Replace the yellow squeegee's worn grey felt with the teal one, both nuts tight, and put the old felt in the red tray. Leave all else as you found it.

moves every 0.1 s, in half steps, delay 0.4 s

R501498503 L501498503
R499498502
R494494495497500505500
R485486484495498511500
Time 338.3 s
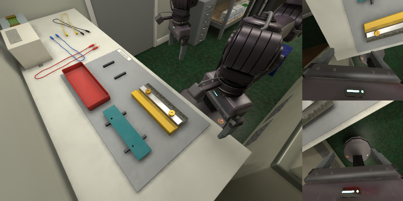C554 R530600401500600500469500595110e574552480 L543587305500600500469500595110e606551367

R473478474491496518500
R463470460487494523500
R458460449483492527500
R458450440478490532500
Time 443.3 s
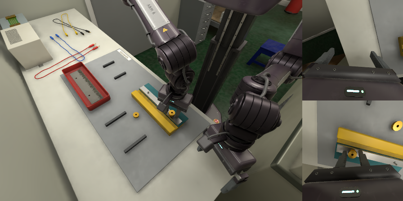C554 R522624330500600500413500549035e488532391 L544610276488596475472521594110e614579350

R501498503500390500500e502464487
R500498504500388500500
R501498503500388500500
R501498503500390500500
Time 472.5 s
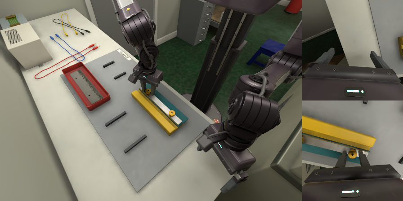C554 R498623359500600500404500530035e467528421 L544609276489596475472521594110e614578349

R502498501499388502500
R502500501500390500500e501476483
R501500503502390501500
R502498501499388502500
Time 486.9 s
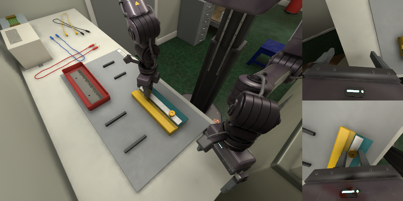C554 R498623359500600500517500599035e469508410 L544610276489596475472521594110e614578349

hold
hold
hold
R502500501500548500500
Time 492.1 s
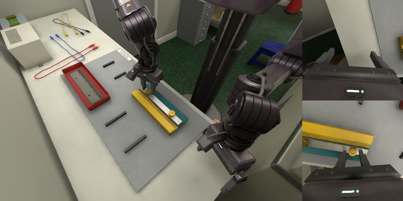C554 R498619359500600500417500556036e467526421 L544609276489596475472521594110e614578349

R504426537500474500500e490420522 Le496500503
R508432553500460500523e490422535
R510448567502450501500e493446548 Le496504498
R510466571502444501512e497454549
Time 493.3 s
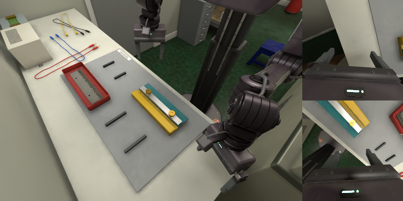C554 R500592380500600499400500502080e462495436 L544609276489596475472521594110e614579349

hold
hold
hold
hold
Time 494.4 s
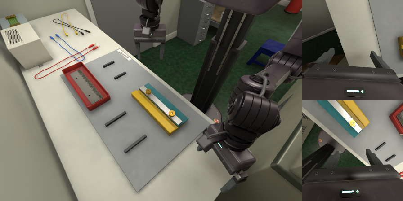C554 R500592380500600500400500502080e462495436 L544609276489596475472521594110e614579349

done
